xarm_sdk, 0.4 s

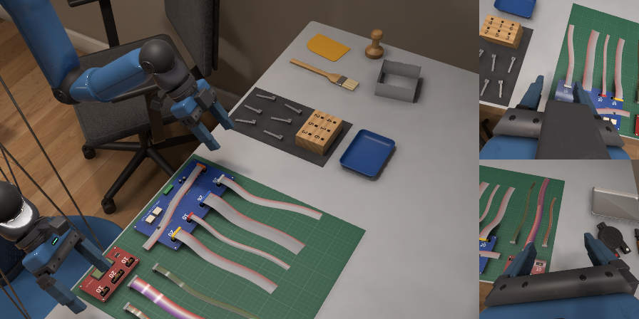R 533 -222 938, 71 -1 -71, 19 -96 20, 94. L 565 223 934, 61 2 -79, 1 -100 -2, 60. Camera 1088 -628 1946, -33 59 -74, 89 45 -4
right.set_servo_cartesian([533.4, -222.5, 938.0, 164.2, -42.6, 22.3])
right.set_gripper_position(850)
left.set_servo_cartesian([565.2, 223.3, 934.4, -178.5, -37.7, -0.6])
left.set_gripper_position(544)

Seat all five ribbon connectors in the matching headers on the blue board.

right.set_servo_cartesian([533.8, -222.5, 937.7, 164.1, -42.5, 22.3])
left.set_servo_cartesian([561.9, 231.4, 954.3, -179.0, -46.8, 0.3])
